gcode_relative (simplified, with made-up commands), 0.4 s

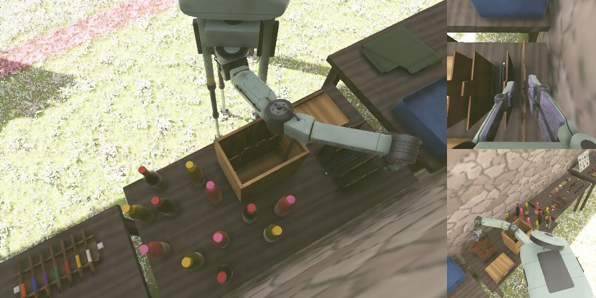R 588 605 979, -23 34 -91, 83 56 0, 26. Base. Camera 960 98 1860, -38 -10 -92, -12 99 -6

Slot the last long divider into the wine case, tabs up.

G91 G1 X1.2 Y0.4 Z-7.1 A0.1 B0.0 C-0.5 S26.0
